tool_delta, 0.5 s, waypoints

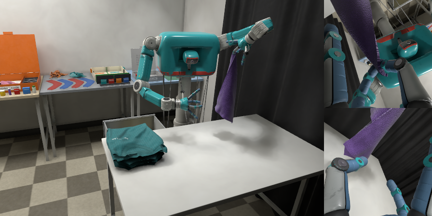R 257 559 1416, 100 -1 3, 3 0 -100, 51, tips 0 -32 123, 96 0 109, 0 32 123, -96 0 108. L 452 242 1476, -36 70 61, -78 14 -62, 0, tips 0 7 120, 83 0 119, 0 -6 121, -85 0 117. Base. Camera 1615, 1 39 92, 100 -3 0

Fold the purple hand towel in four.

R492472510490502500501t500500500i501500500m500500500r499500500 L500499495494495493500t500483488i502500498m500527478r499500500 B500500500
